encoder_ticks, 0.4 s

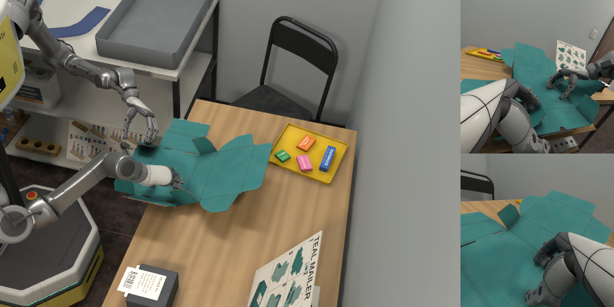R joints 35 31 -57 103 24 -54 61, 618 -10 782, -4 34 -94, 95 29 6, 55, tips 13 15 134, 25 86 136, 6 87 135, -11 87 131. L joints -8 32 -20 128 47 -45 42, 469 143 811, 0 -79 -61, -100 5 -5, 65, tips 12 -10 134, 25 -91 136, 7 -92 135, -12 -93 131. Torso joints 718. Base. Camera 1024 -1110 2137, -12 69 -72, 97 22 5
2444,2397,1400,3216,2321,1436,2737,55,13,15,134,25,86,136,6,87,135,-11,87,131,1953,2416,1822,3502,2587,1536,2523,65,12,-10,134,25,-91,136,7,-92,135,-12,-93,131,718,0,0,2048

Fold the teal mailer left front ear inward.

2434,2394,1399,3203,2311,1456,2733,55,13,16,134,25,86,136,6,86,135,-12,88,132,1954,2362,1785,3486,2501,1537,2513,66,11,-9,134,25,-92,136,7,-92,135,-12,-92,132,718,0,0,2048
